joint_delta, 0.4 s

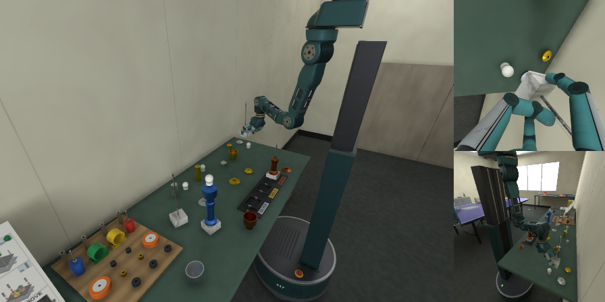R joints 26 6 100 0 -112 -19, 454 -147 115, 57 -5 -82, 81 -12 57, 57, tips 0 30 106, 35 20 156, -34 20 155. Torso joints 805. Base. Camera -99 1095 697, 44 -76 -47, -86 -50 1

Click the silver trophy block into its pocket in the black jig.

R430523455504510393485t500500499i488493498m512494497
